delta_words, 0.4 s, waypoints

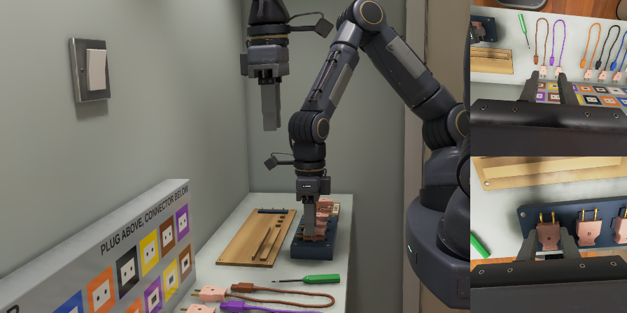R 151 359 1049, 0 100 -1, 25 1 97, 35. L 56 91 796, 1 100 0, -25 0 -97, 30. Base. Camera 417, -1 18 98, 100 5 0

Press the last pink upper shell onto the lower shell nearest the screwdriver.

R down 8 tipaway 0 close 35 L right 0 B500500500
